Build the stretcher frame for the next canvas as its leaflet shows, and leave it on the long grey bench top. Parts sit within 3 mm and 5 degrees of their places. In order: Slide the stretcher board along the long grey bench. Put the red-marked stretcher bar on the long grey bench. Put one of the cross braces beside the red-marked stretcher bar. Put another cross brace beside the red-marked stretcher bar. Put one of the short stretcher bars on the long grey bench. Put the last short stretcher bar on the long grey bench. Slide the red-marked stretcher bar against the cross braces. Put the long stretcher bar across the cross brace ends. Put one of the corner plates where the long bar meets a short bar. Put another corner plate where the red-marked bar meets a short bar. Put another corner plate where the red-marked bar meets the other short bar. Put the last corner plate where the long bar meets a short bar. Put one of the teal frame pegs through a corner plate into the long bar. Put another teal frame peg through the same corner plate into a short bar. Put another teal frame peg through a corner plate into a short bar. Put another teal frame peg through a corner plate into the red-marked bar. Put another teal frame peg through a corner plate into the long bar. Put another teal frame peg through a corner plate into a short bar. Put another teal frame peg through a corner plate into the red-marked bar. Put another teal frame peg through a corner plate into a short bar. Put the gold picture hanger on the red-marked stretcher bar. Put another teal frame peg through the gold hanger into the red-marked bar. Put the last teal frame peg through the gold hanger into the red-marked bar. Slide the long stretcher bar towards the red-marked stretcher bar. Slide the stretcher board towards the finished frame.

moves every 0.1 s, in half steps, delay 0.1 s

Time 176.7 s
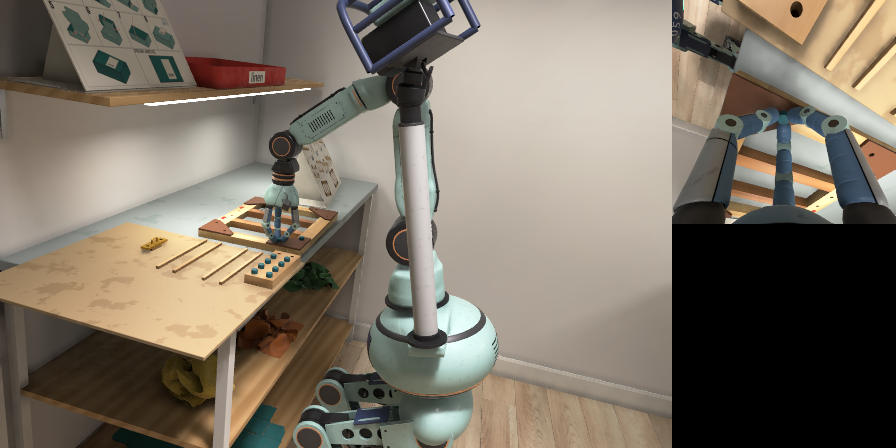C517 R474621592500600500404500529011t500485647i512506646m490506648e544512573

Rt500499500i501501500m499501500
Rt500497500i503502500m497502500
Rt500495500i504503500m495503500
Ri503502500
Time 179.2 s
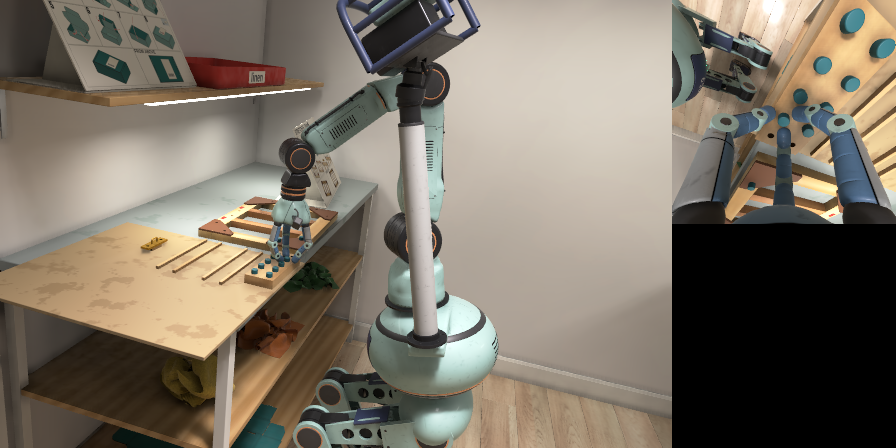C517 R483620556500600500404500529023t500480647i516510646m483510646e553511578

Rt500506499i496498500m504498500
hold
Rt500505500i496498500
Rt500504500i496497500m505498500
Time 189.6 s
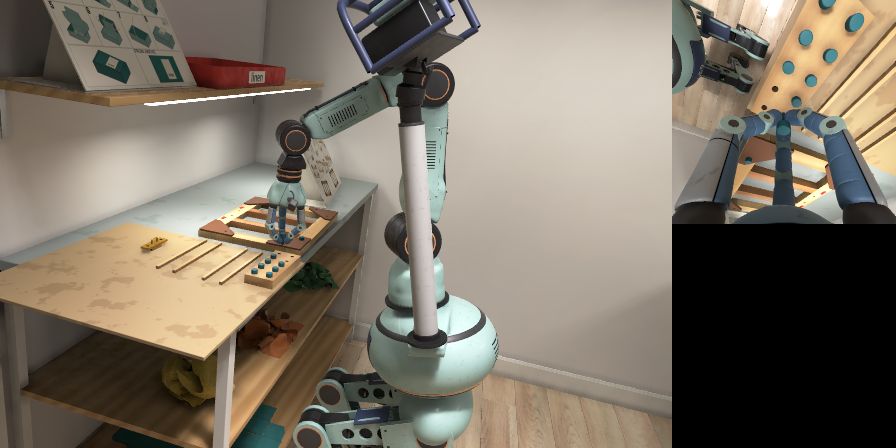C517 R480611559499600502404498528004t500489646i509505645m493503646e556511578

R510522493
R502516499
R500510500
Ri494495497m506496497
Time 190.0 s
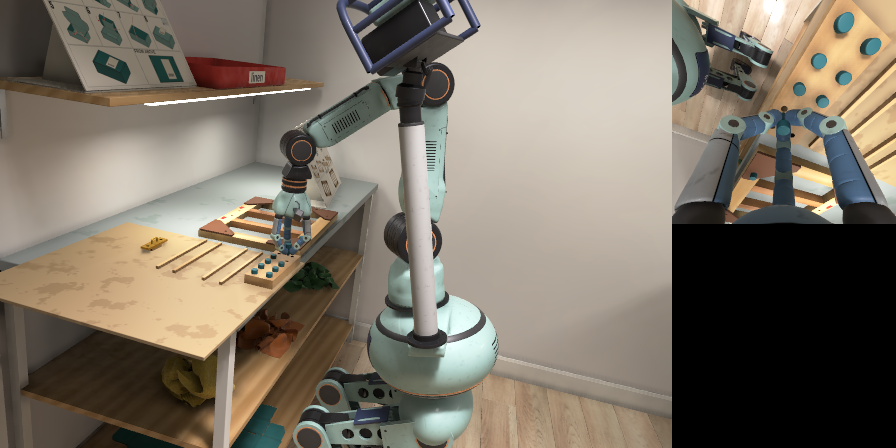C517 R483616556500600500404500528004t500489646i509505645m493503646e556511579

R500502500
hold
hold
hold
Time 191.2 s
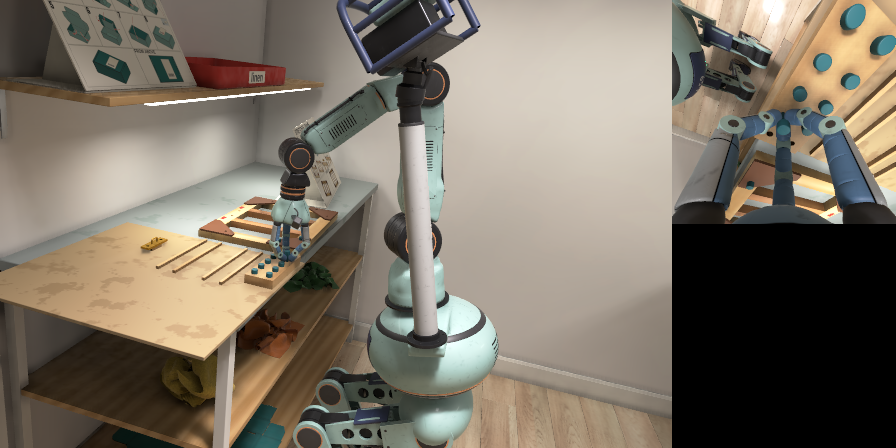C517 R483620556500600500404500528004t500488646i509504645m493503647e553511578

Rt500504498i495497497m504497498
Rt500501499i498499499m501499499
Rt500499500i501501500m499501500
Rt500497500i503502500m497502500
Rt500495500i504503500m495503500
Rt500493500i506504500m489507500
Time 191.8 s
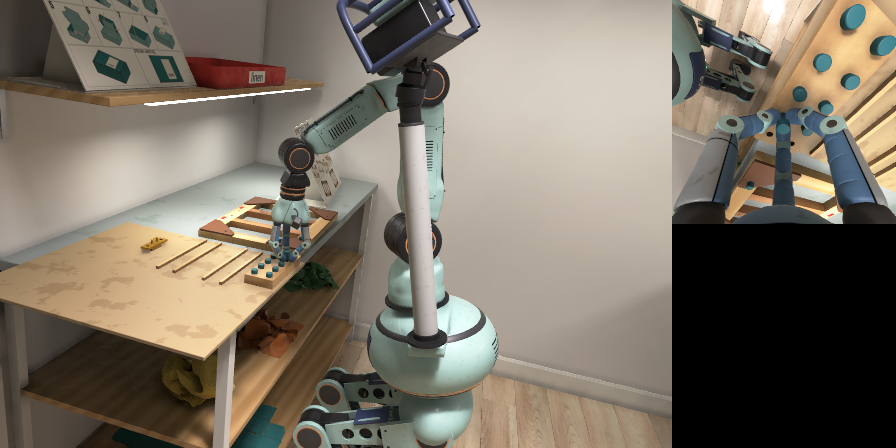C517 R483620556500600500404500528007t500486646i511505645m492503646e553511578

Rt500495501i505503501m488508501
Ri503502501m490507501
Rt500500501m495504501
Rt500501500i501501501m497502501
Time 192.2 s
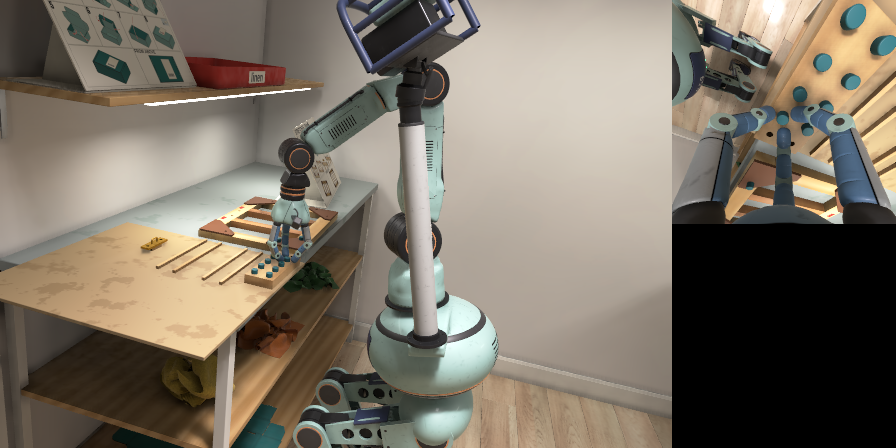C517 R483620556500600500404500528023t500480647i516508646m482510646e553511578

hold
Rm499501501
Ri501502501
Rm500500501
R502504499
R505506497m500500501
Rm501500501
Ri502501500m501498501
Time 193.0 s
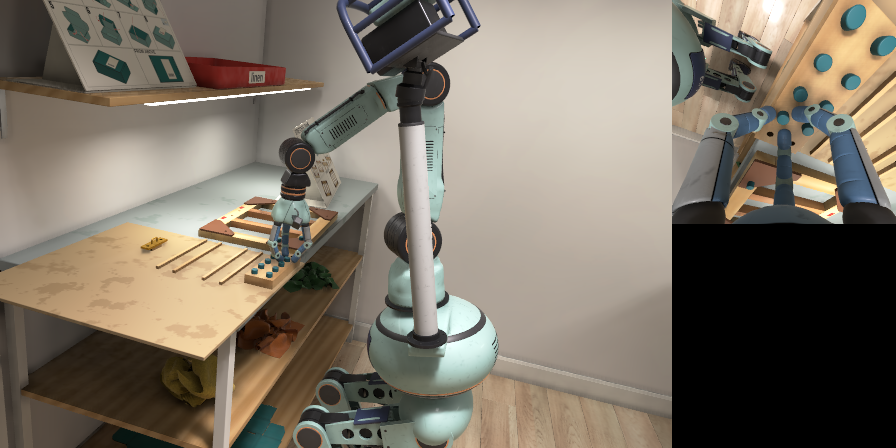C517 R483620556500600500404500528024t500481647i516510647m481512647e553511578

hold
Rm501497500
Rt500505500i496497500m505495500
Ri496497500m505496500
Rt500505500i496497500
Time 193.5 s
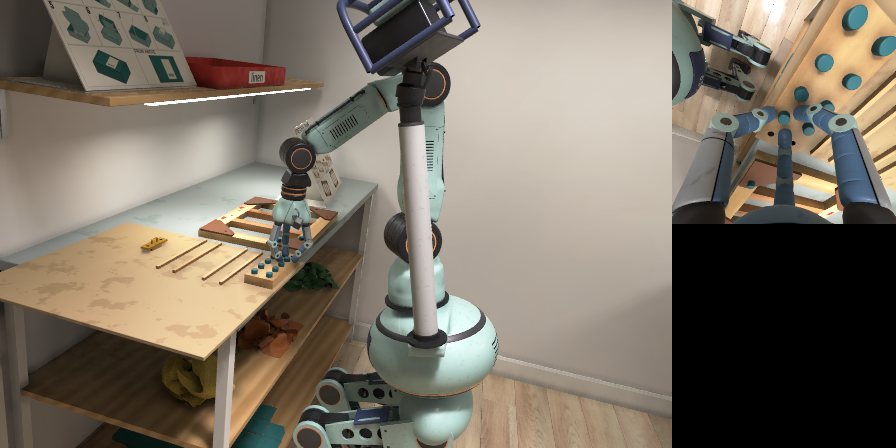C517 R483620556499600501404499528024t500482647i517510647m482512647e553511578

Rt500505500i495497500m506495499
Rt500505500i495497500
Rt500500499i500500499m506495499
Rt500499499m506495499
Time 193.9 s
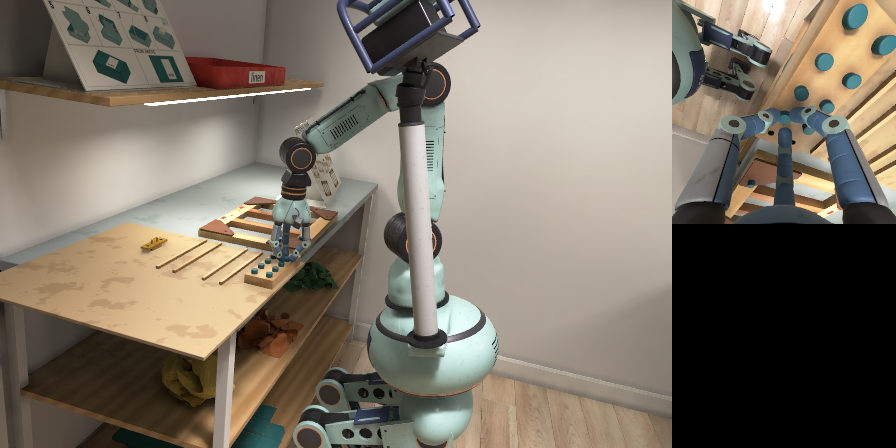C517 R483620556499600501404499528016t500487647i513508648m483511648e553511578

Rm505496499
hold
Rm505497500
Rm505496499
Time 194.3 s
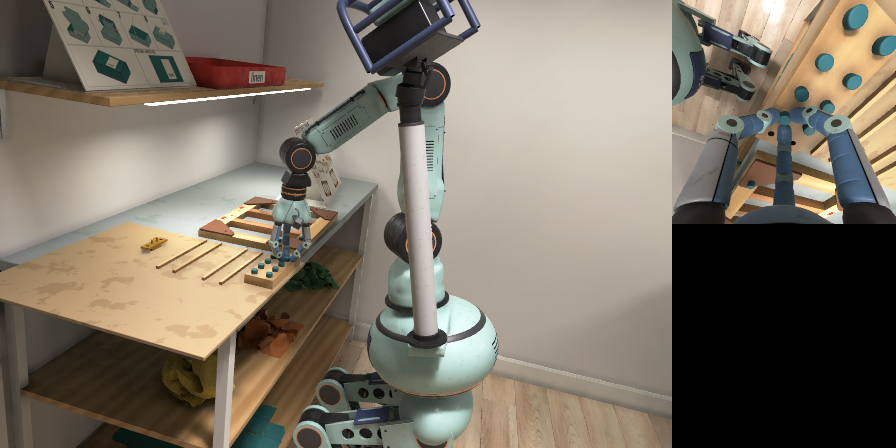C517 R483620556500600501404499528014t500486647i514508646m488508647e553511578

Rm506496499
Rm506496499
hold
Rm505497499
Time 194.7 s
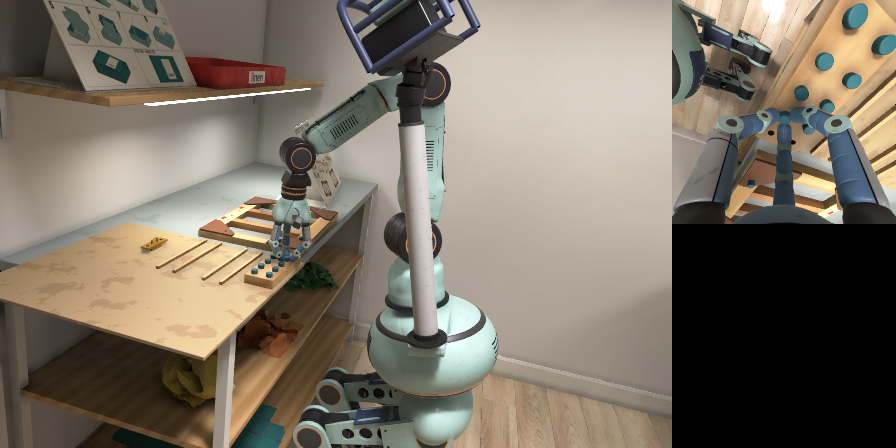C517 R483620556499600501404499528014t500485647i514508646m488507648e553511578

Rt500503499i497498499m506496497
R502508495
R502498495
R503486496
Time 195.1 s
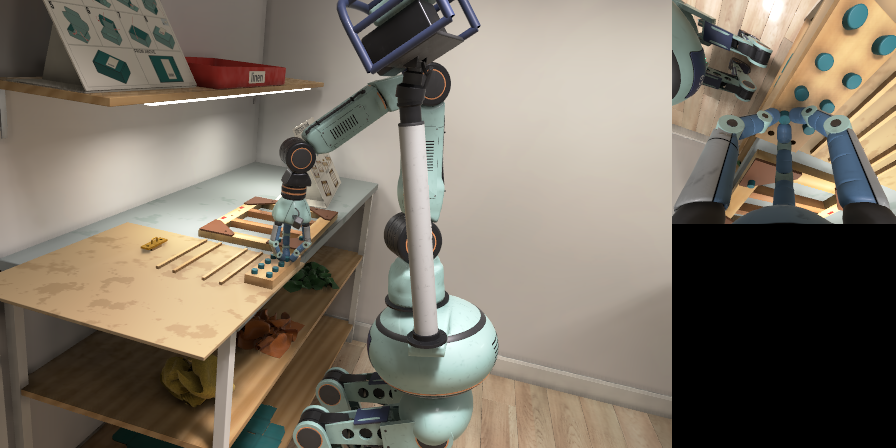C517 R483620556500600501404499528012t500486646i513508646m489507648e553511578

R502470499
R496458502
R482460514
R468468530
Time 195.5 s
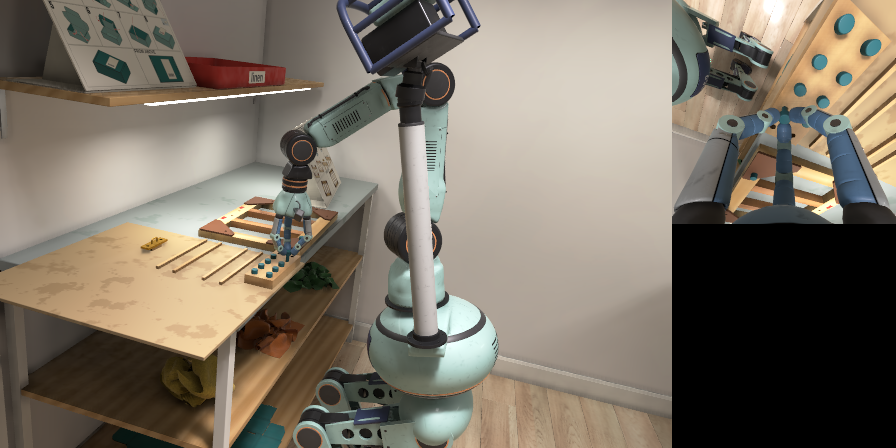C517 R484616556500600500404500528011t500486647i514508646m490506647e557511579

R447480550
R432488565
R423496574
R420498576
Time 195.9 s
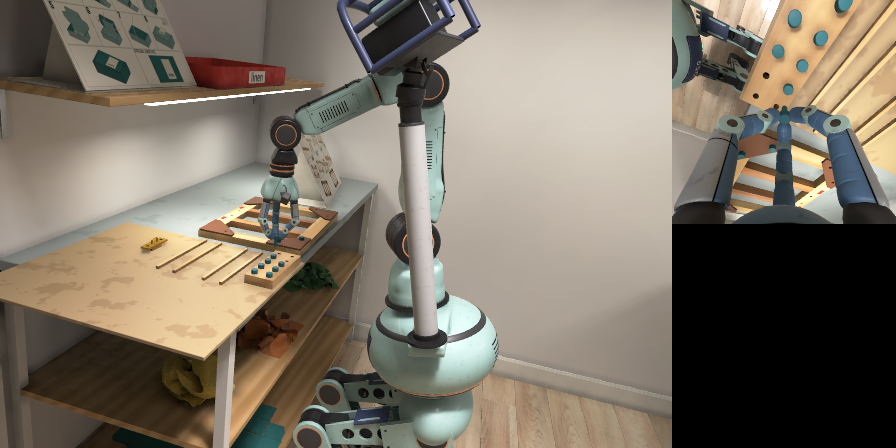C517 R473609566500600500404500528011t500486647i514507646m490506647e551511575

R420500576
R421500577
R421500577
R420502576t500503498i496498498m503498498
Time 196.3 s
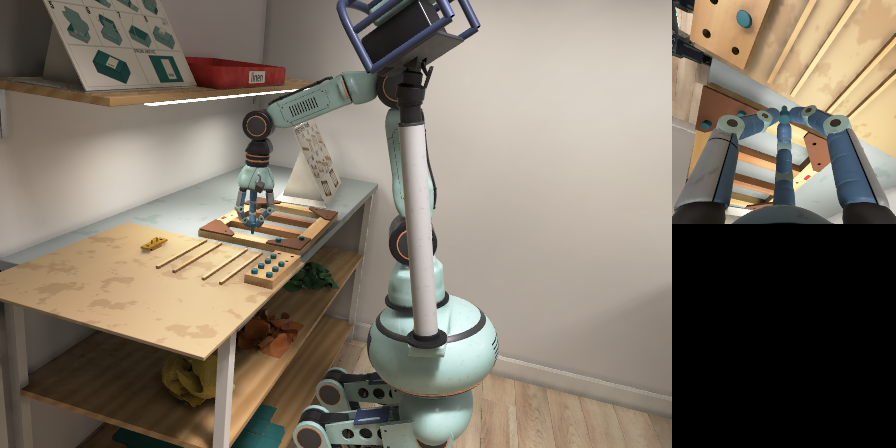C517 R456608583501600499404501528011t500486647i514507646m490506647e535514575

R426506570
R437510560
R455516544
R473522525501502502500
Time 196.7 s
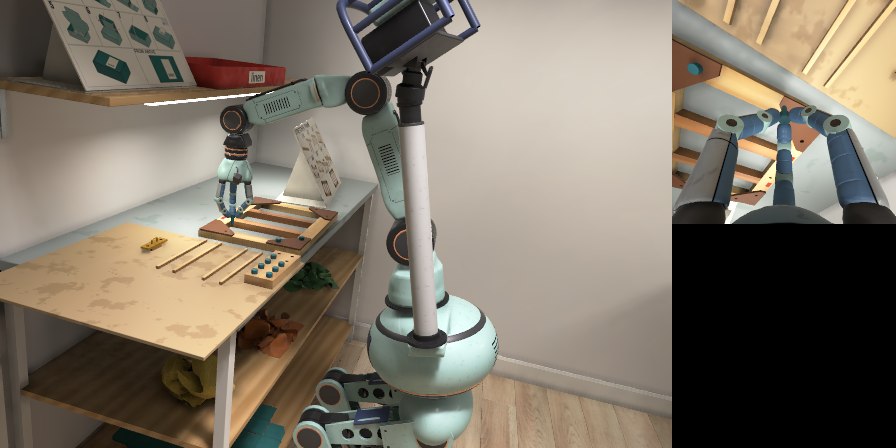C517 R440609598501600499404501528011t500486646i513507646m490506647e520520579

R488518511
R495514503
R500508500
hold
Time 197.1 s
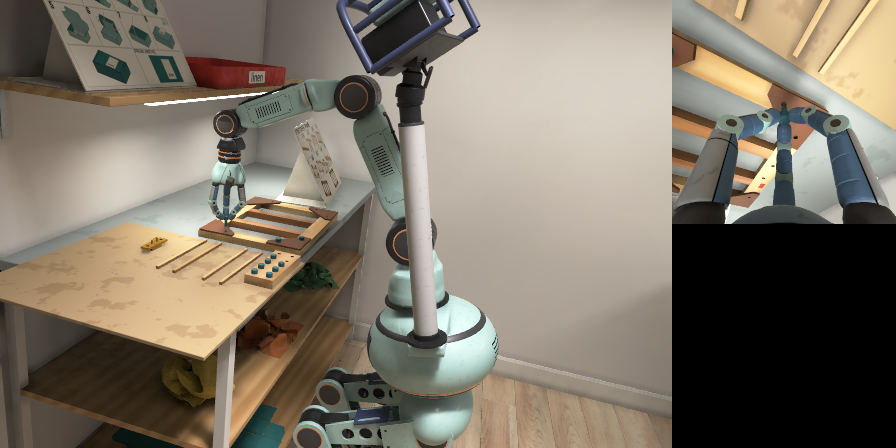C517 R436613601500600500404500529011t500486646i513507646m490506647e515523580

hold
hold
R500502500
hold
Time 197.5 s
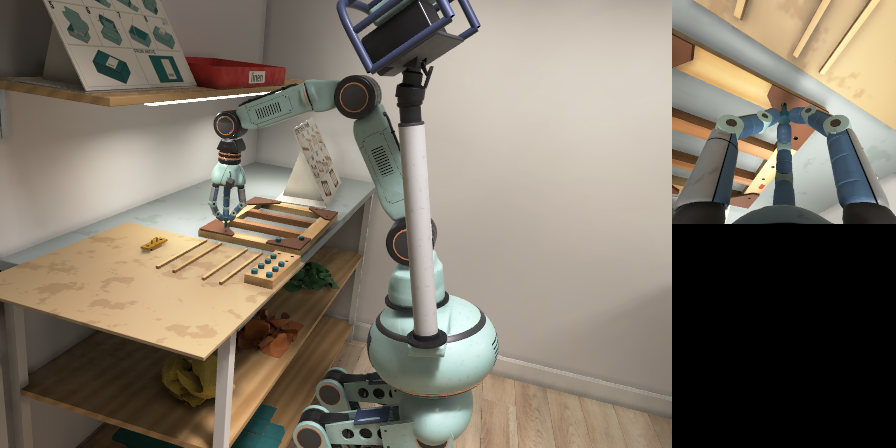C517 R436613601500600500404500529011t500486646i513507646m490506647e516523580

hold
hold
R499508503
R498516505
R500518504
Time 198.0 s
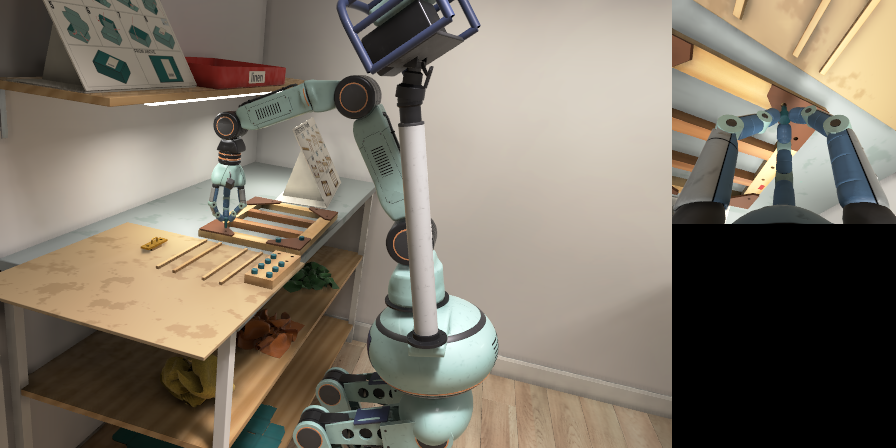C517 R436614602500600500404500529011t500486646i513507646m490506647e515523581

R499516503
R496508502
R494502505
R496500505
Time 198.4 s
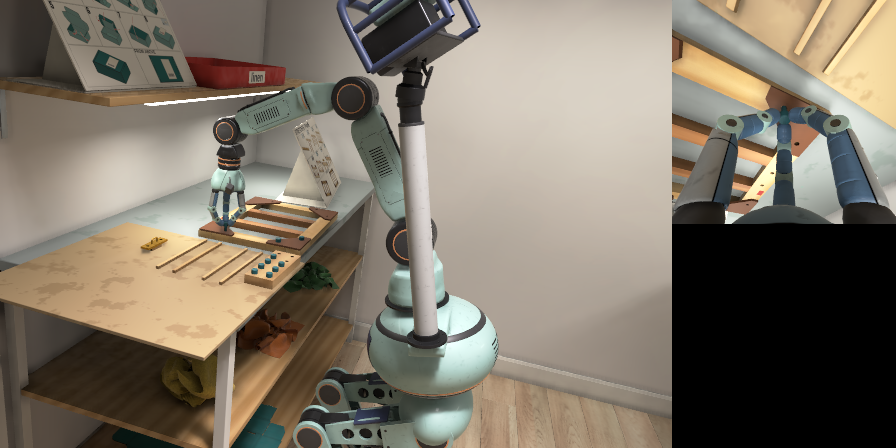C517 R436617602500600500404500529011t500486646i513507646m490506647e514524581

hold
hold
R500494500
R500486500
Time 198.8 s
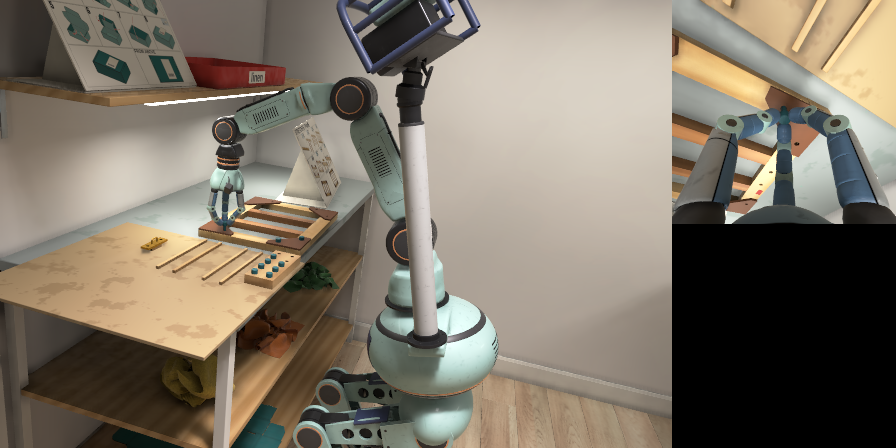C517 R435617603500600500404500529011t500486646i513507646m490506647e513524581

R501484502
R499484503
R499488503
R498492501
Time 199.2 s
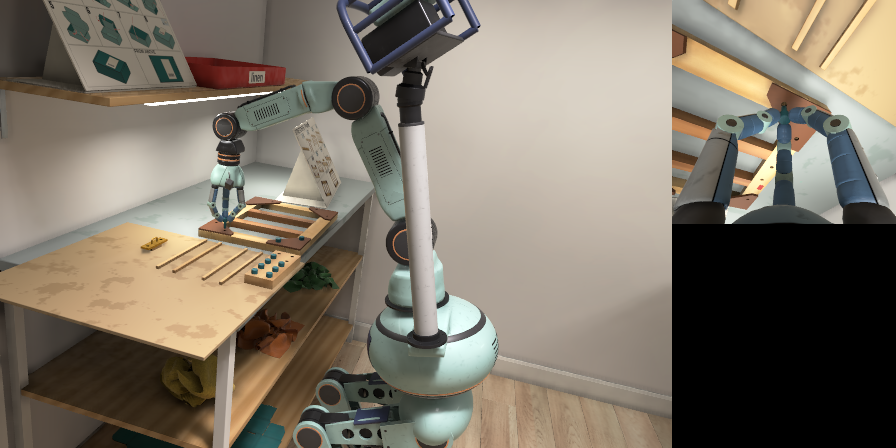C517 R435614603500600500404500529011t500486646i513507646m490506647e514524581

hold
R500498500
hold
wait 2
R502510499
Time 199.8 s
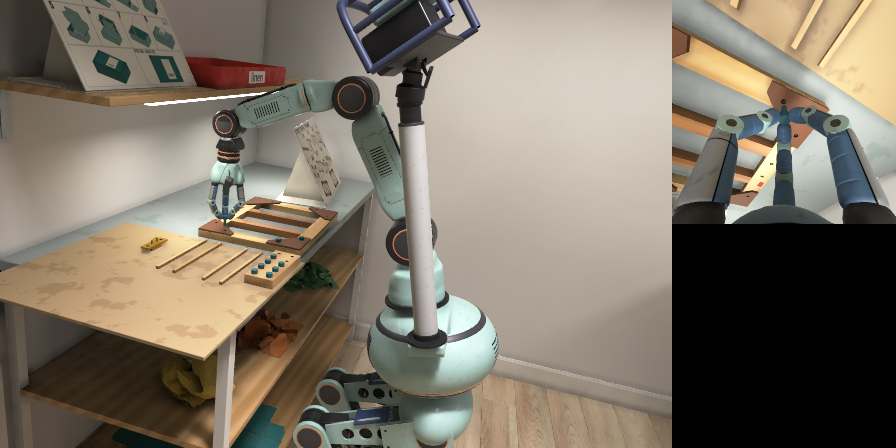C517 R435613604500600500404500529011t500486646i513507646m490506647e514524581

R504520498
R501522497
R499516498
R502512499
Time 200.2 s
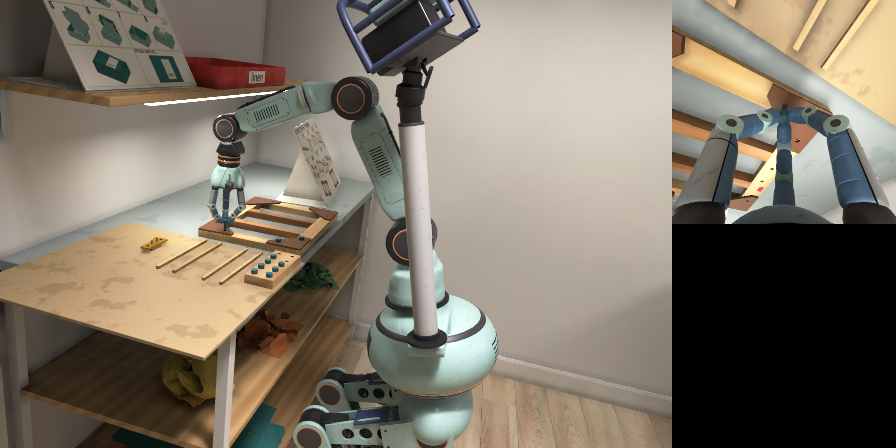C517 R436616603500600500404500529011t500486646i513507646m490506647e514524581

R502508499
R500504500
hold
hold
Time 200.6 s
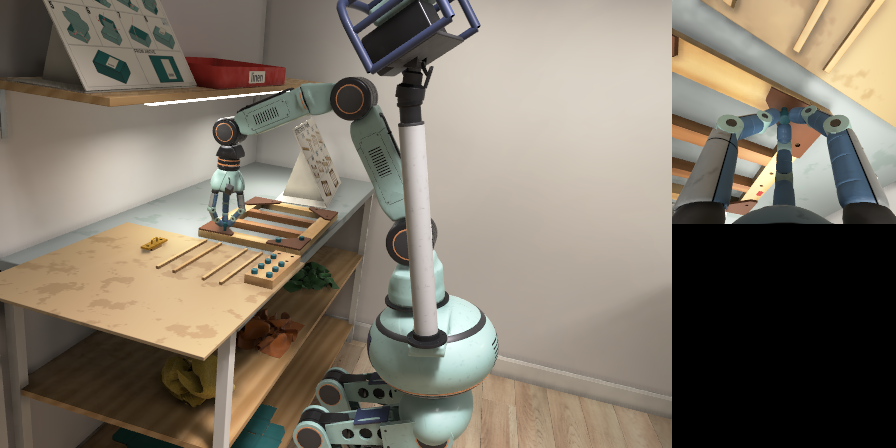C517 R436618603500600500404500529011t500486646i513507646m490506647e513524581

R500506500
R501512497
R501514497
R501510497
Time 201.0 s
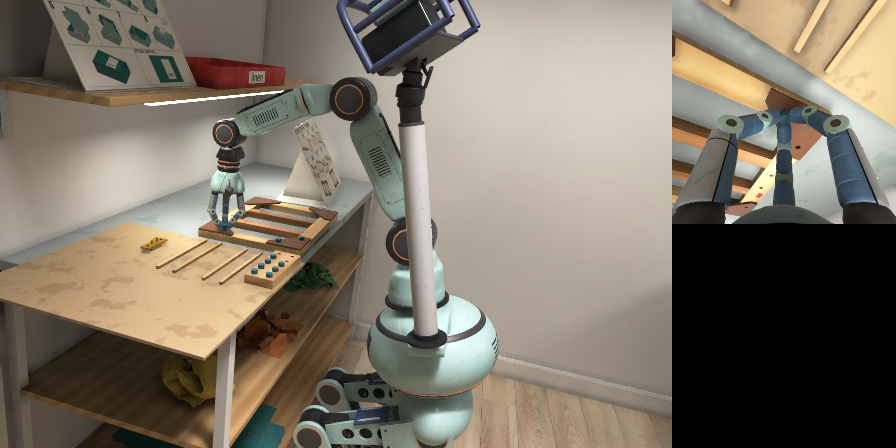C517 R436619603500600500404500529011t500486646i513507646m490506647e513524581

R502506499
hold
hold
hold
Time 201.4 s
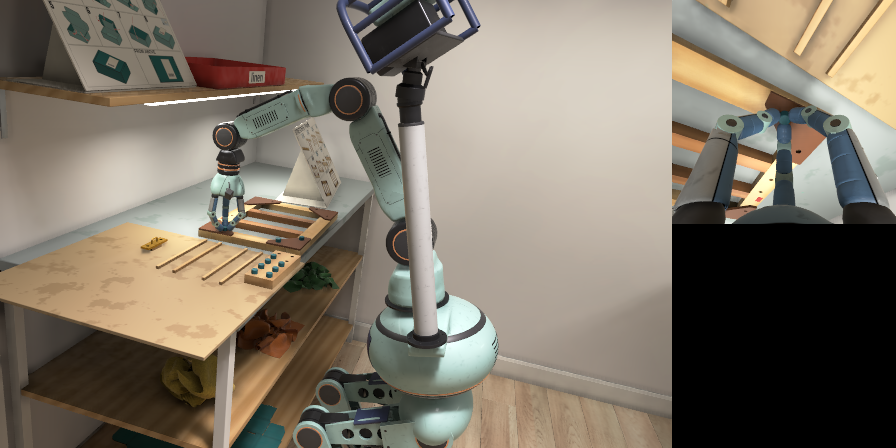C517 R436621603500600500404500529011t500486646i513507646m490506647e513525581

Rt500501500i498499499m502499499
Rt500499500i499500500m501500500
Rt500498500i502501500m498501500
Rt500496500i504502500m496502500
hold
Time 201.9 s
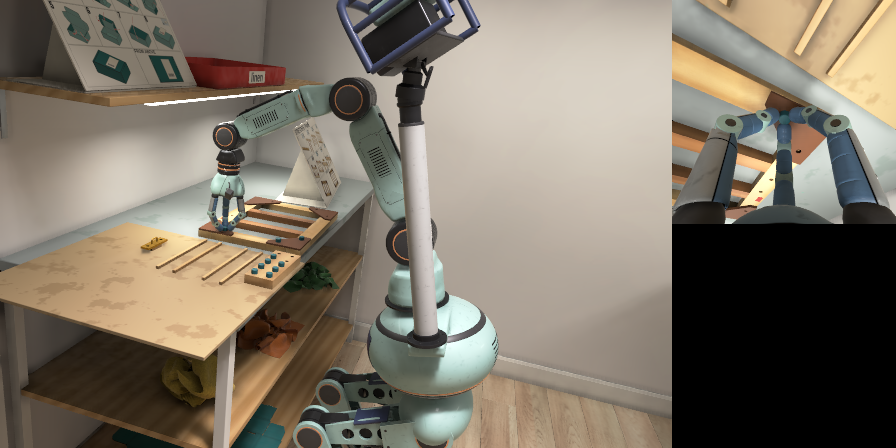C517 R436621603500600500404500529013t500485646i514508646m489507647e513525581

Ri502501500m494503500
Rt500499500
Rt500499500m497501499
R500494500
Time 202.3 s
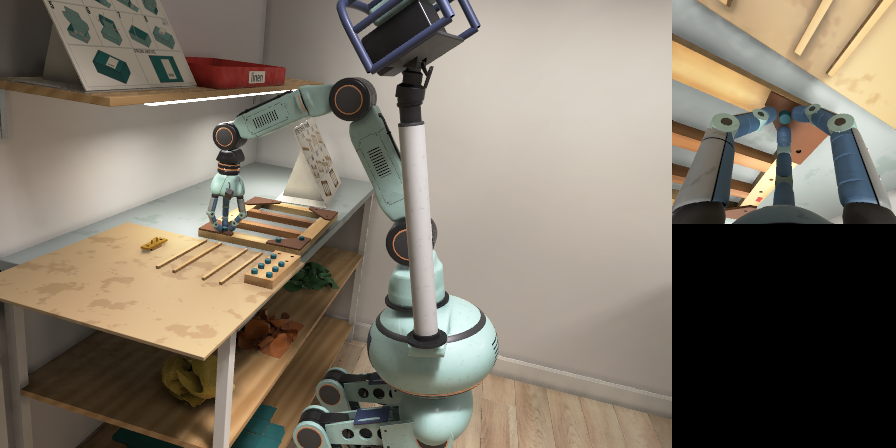C517 R436621603500600500404500529022t500482646i517509646m484509647e513525581

R500482500
R505474493
R517470480
R531472464
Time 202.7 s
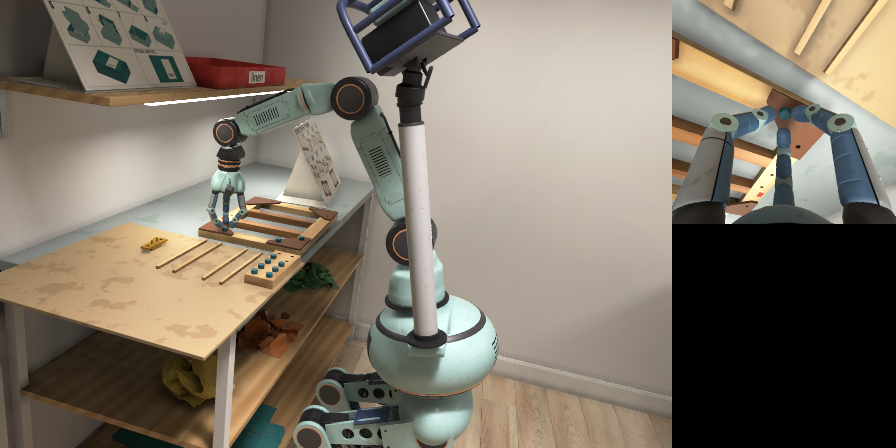C517 R436618602500600500404500529023t500481646i517509646m483510646e514524581

R546480449m501500500
R557490436
R562494429
R564496428
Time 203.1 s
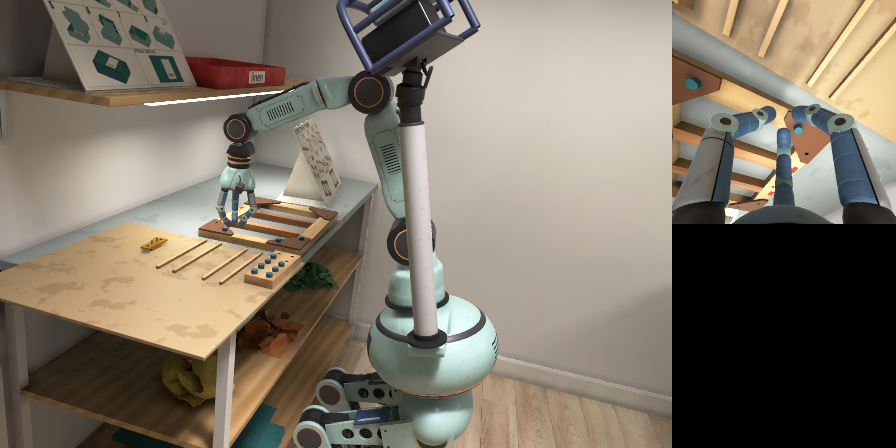C517 R446613591499600500404499529023t500481646i517509646m483510646e525518577

R565498426
R565498426
R564498428
R563500431
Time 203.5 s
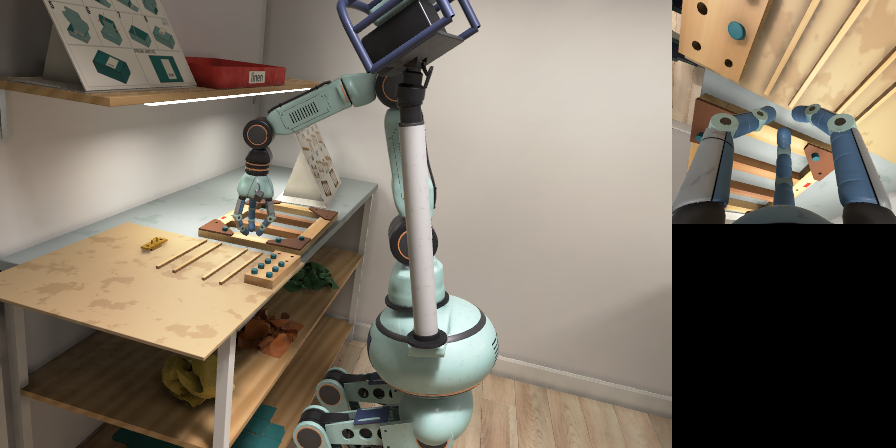C517 R460613575499600500404499529022t500481646i517509646m483510646e538513574

R557504436
R547510444
R535520459
R523526475
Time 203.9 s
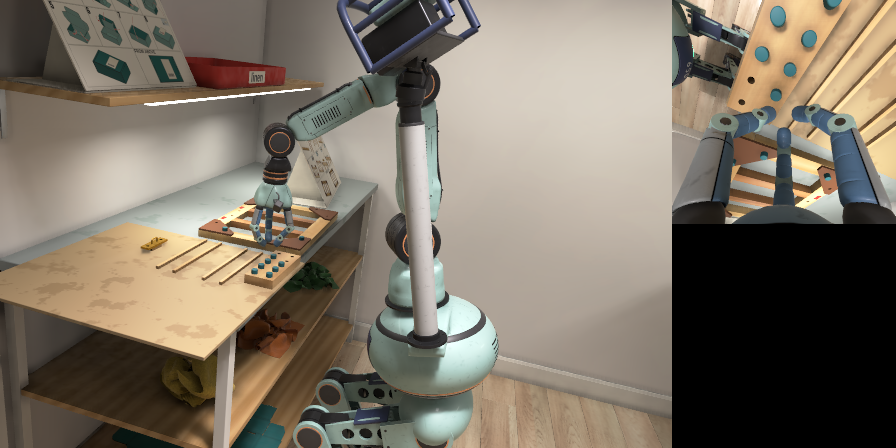C517 R472614561499600500404499529022t500481646i517509646m483510646e548512576

R510528488
R501524497
R498518501
R500510500
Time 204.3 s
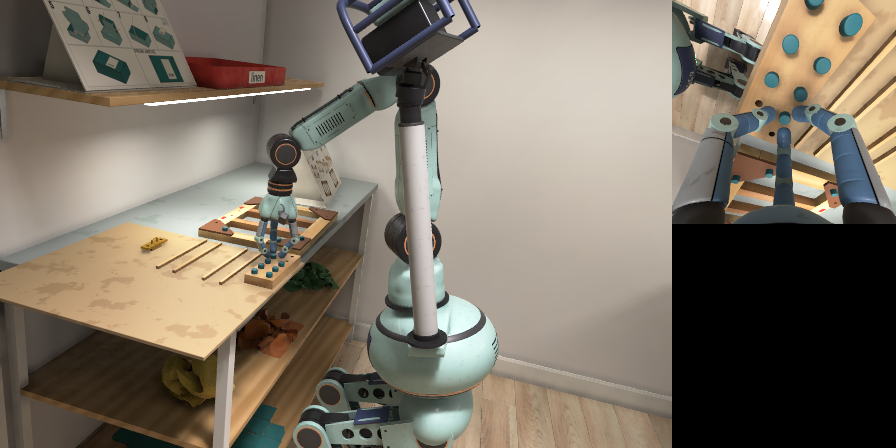C517 R475620558500600500404500529022t500481646i517509646m483510646e547512576

hold
R500506500
Rt500499501i500500501m499500501
hold
Rt500504501i496498501m503498501
Ri496498500
Rt500506500i495497500m504497500
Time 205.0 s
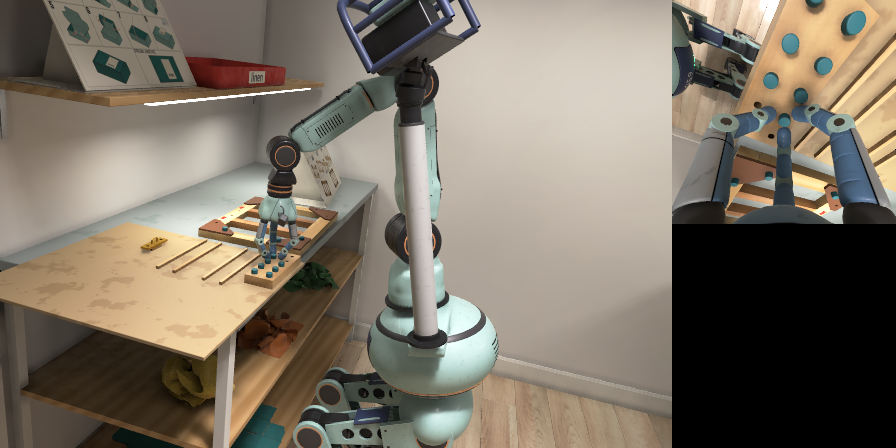C517 R475620558500600500404500529022t500481647i516509647m484510647e546512576

Rt500507499i495497499m506496499
Rt500508499i495497500
Ri499500500m501499500
Rt500508498
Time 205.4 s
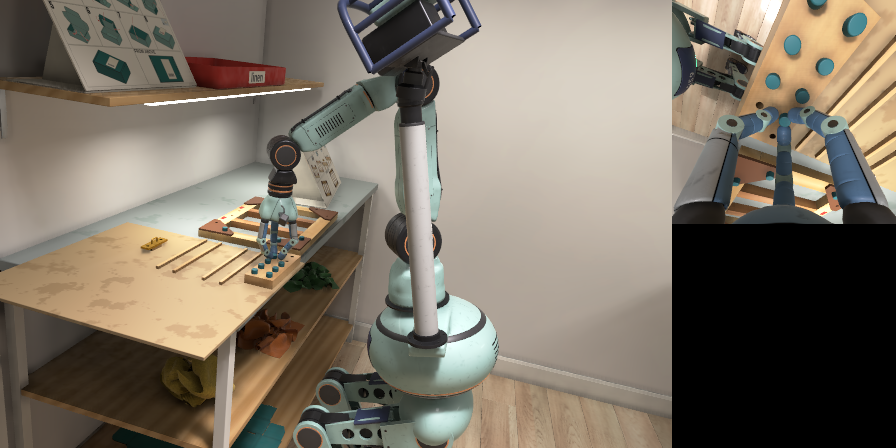C517 R475620558500600500404500529014t500484648i512507647m487508647e546512576

R498508501t500503499i497499499m503499499
Rt500505497i494497497m506497497
hold
R498502501t500504498
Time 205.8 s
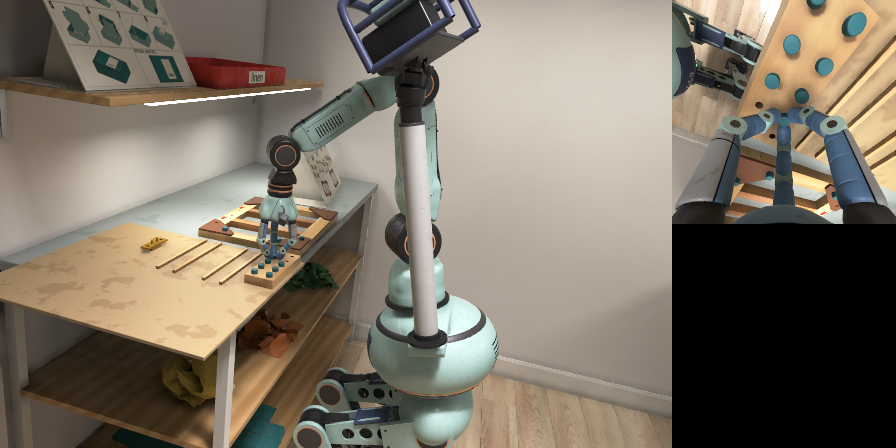C517 R475620558500600500404500529012t500487647i512506647m487507647e546512576

R498492501
R498476501
R500460500
R495458507
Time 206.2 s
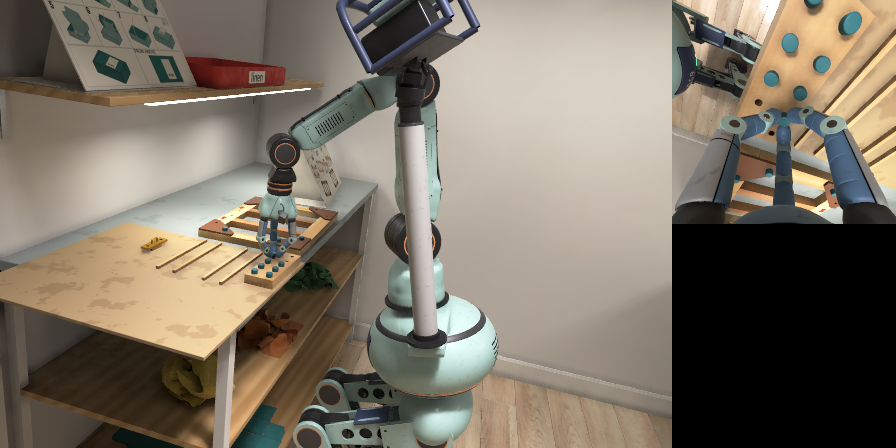C517 R475618558500600500404500529011t500487647i512506647m487507647e548512576

R480466522
R463476542
R447486563
R439494577
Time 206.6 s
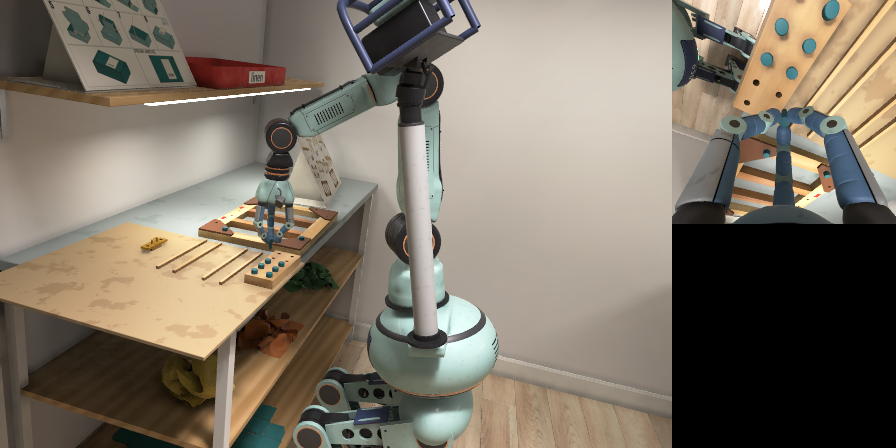C517 R471610563500600500404500529011t500487647i512506647m487507647e549512576

R432498582
R431502583
R431502583
R431502583
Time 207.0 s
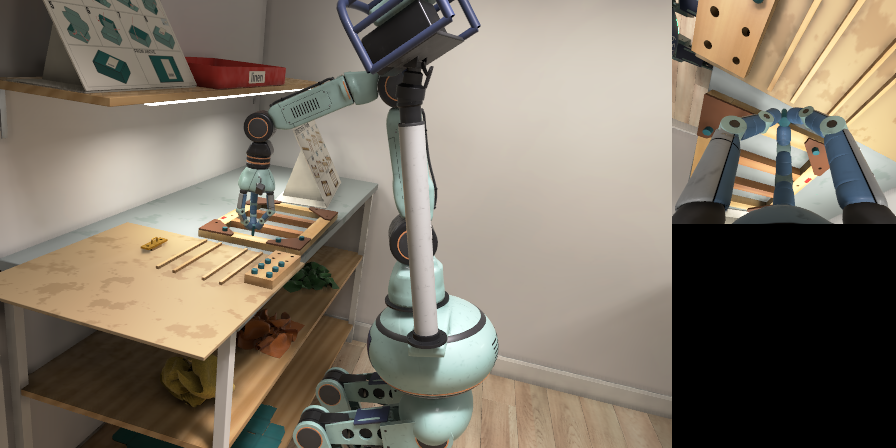C517 R457609580500600499404501529011t500487647i512506647m487507647e536514575

R431502583
R432506582
R432508582
R435512579
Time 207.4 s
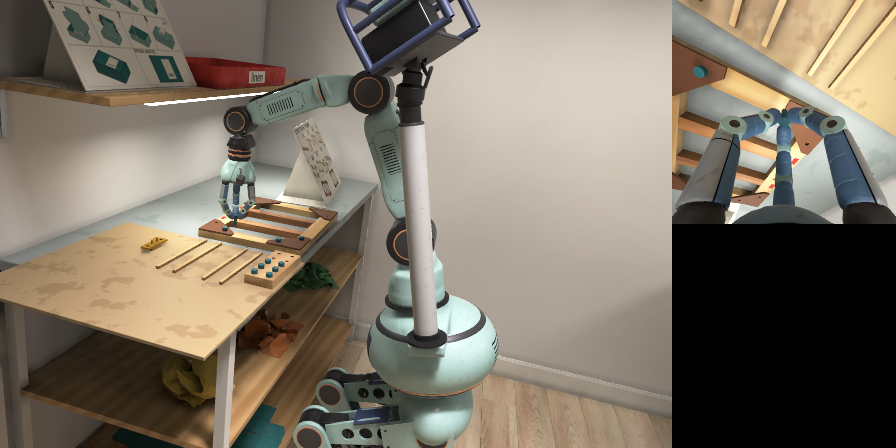C517 R442610599500600499404501529011t500487647i512506647m487507647e521520579

R442516571
R453514556
R468508539
R482504523
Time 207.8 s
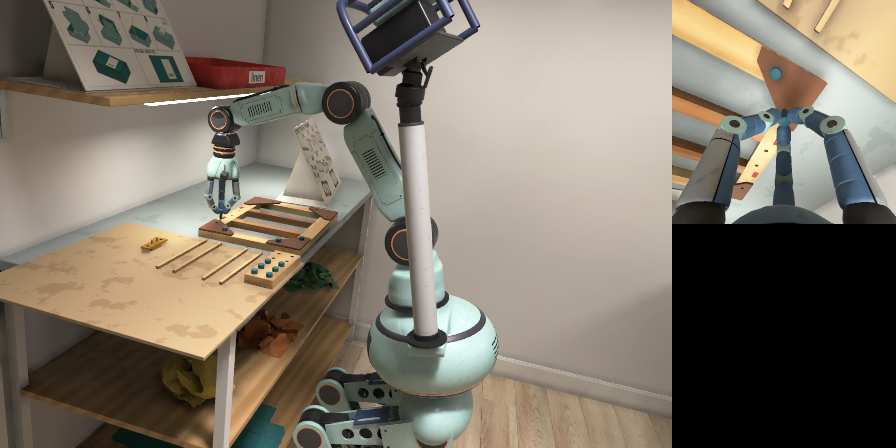C517 R430612614501600499404501529011t500487647i512506647m487507647e508528586

R492504511
R496504505
R498504501
hold
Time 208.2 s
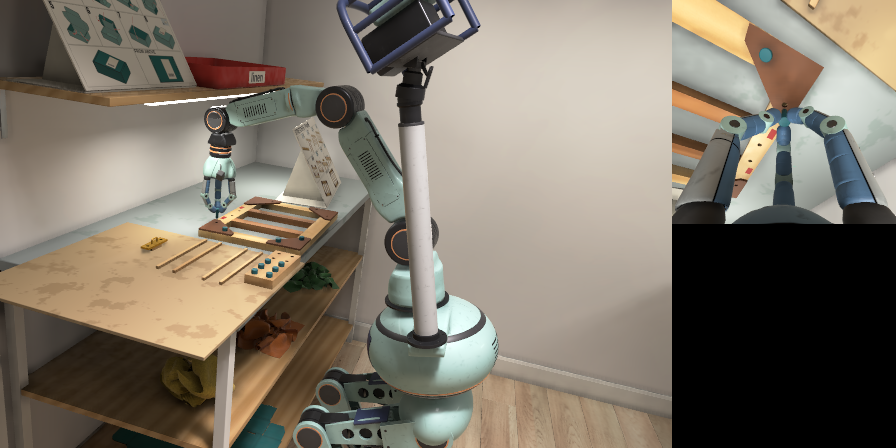C517 R427613617500600500404500529011t500487647i512506647m487507647e505531587

hold
hold
Ri494499498m506498498
hold
hold
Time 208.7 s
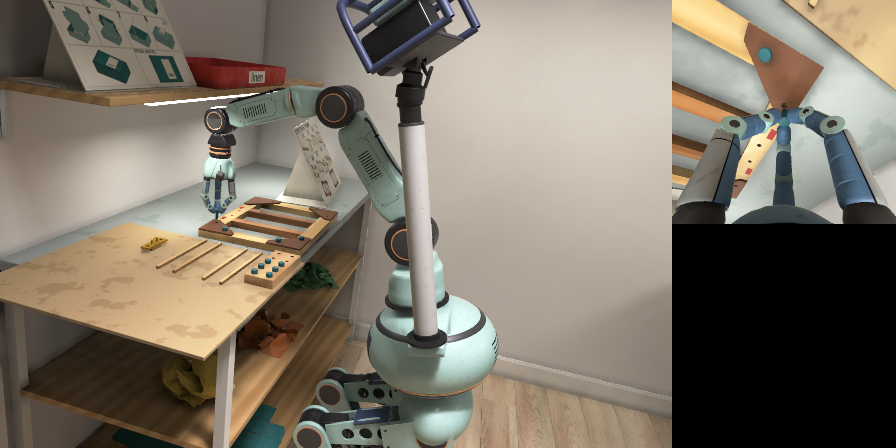C517 R427613617500600500404500529011t500488647i511506647m487507647e505531587

R501510497
R502518495
R501518497
R500516500
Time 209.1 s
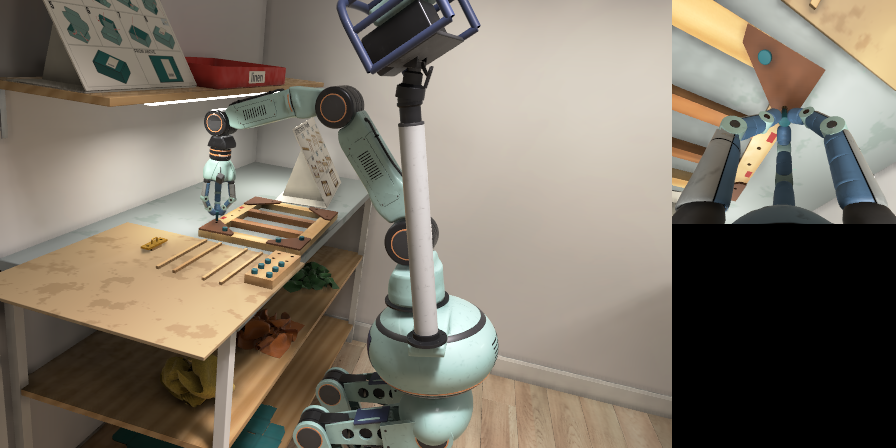C517 R427615617500600500404500529011t500488647i511507647m487508647e505531587

R500512500
R500506500
R500502500
hold
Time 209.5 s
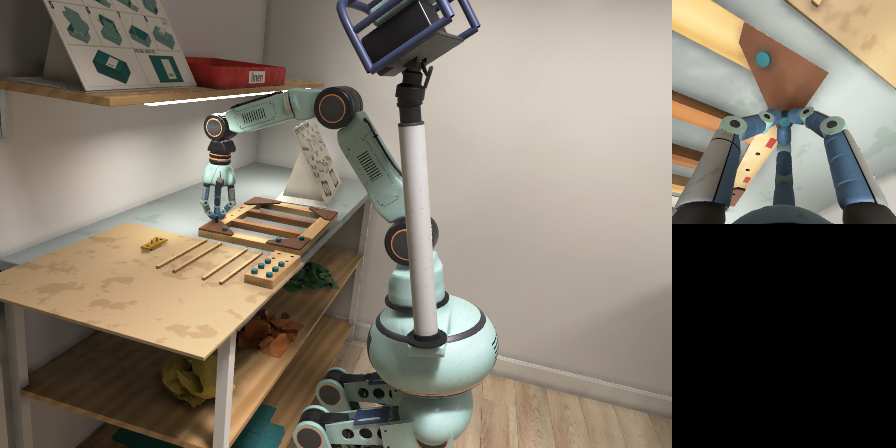C517 R427618617500600500404500529011t500488647i511507647m487508647e505531587

hold
R500506500
R500512500
R502514499
R502512499
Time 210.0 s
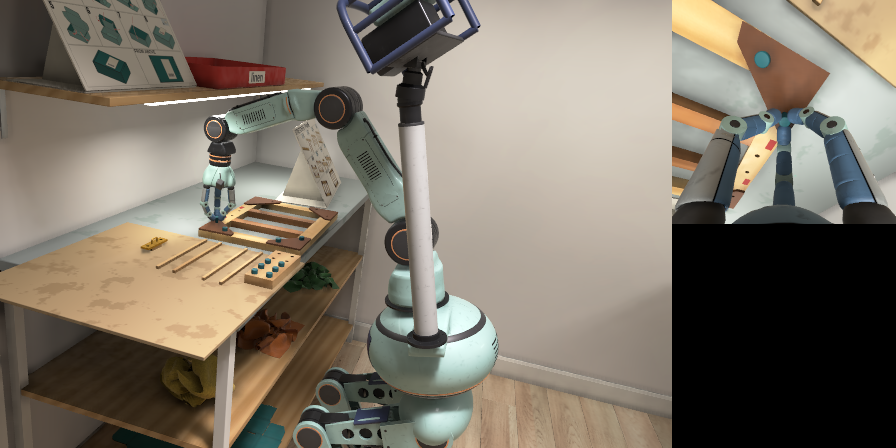C517 R427619617500600500404500529011t500488647i511507647m487508647e504531587

hold
hold
hold
Rt500501500i497499499m503499499
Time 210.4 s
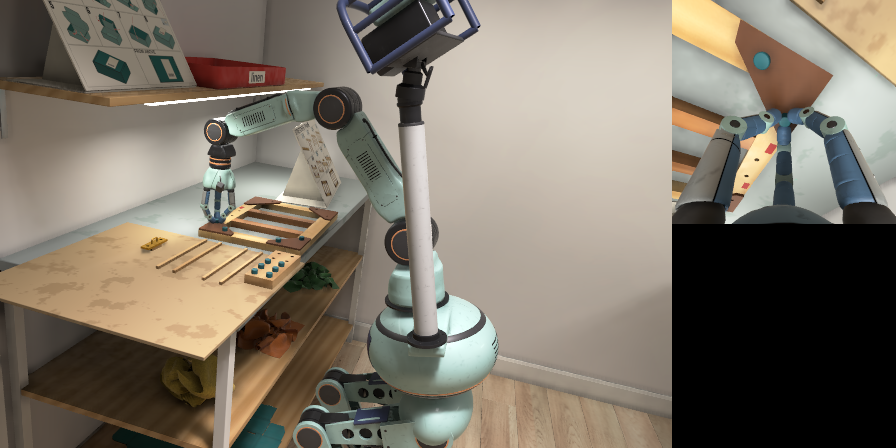C517 R427621617500600500404500529011t500488647i511507647m487508647e504532587

Rt500499500i499500500m501500500
Rt500498500i502501500m498501500
Rt500496500i504502500m496502500
Rt500494499i506503499m494503499
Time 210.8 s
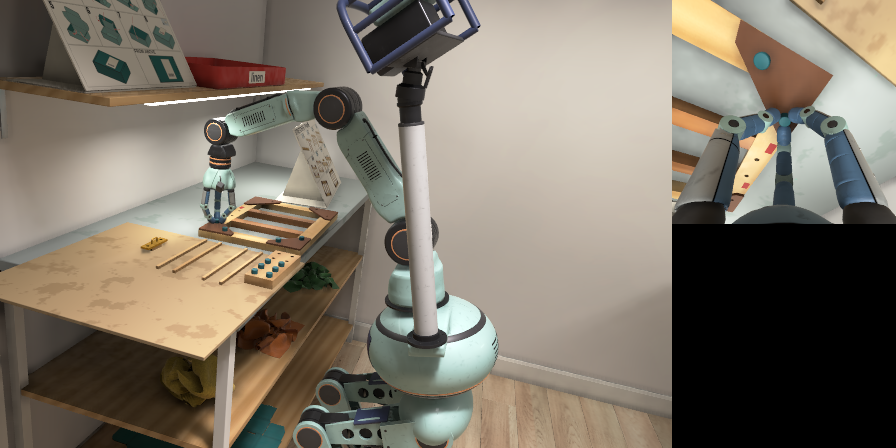C517 R427621617500600500404500529013t500486647i512507648m486508648e504532587

Ri504502499m496502499
Rt500497500m499501500
Rm501500500
R499494498
R499480498m501499500
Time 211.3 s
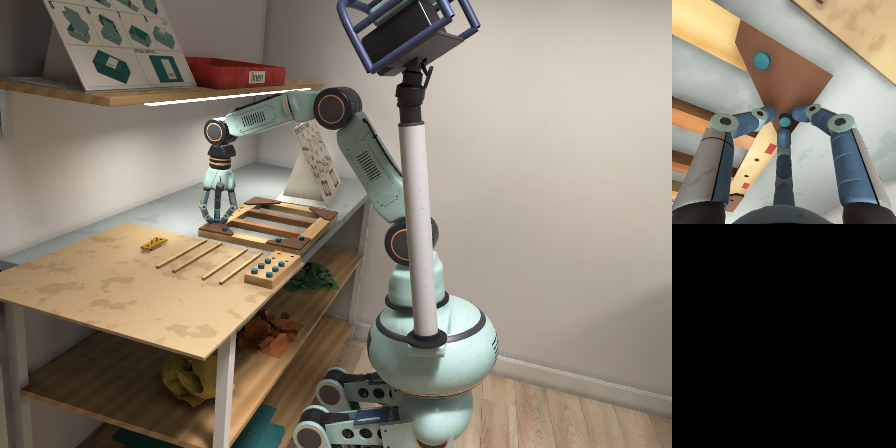C517 R427621617500600500404500529024t500480647i517510646m482511647e504532587

R507472492
R519470476
R533474456
R548480437
